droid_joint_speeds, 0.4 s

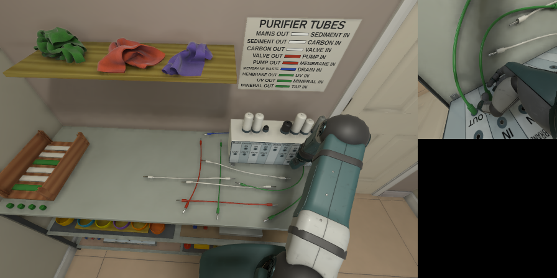R joints 26 60 91 5 -134, 609 -305 881, 45 -70 -55, 2 63 -78, 9, tips 17 30 106, 18 64 107, 6 43 74. Torso joints 759. Base. Head 2 48. Camera 19 176 1709, 67 2 -74, 4 -100 0

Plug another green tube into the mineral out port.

[0.00, 0.00, 0.00, 0.00, 0.00, 0.99, 0.000, 0.002, 0.001, 0.001, -0.014, 0.002, 0.000, 0.000, 0.000, 0.000, 0.000, 0.000, 0.000, 0.00, 0.00]
